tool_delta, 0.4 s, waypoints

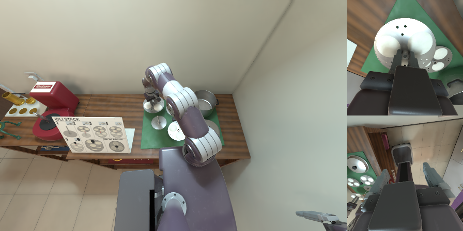R 403 479 -129, 0 100 0, 9 0 -100, 94. L -155 784 555, -1 100 1, 86 0 51, 21. Base. Head 85 60. Camera 914, 0 87 49, 100 0 0

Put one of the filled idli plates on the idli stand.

R501500500500500500500 L417485449500499501479 B500500500
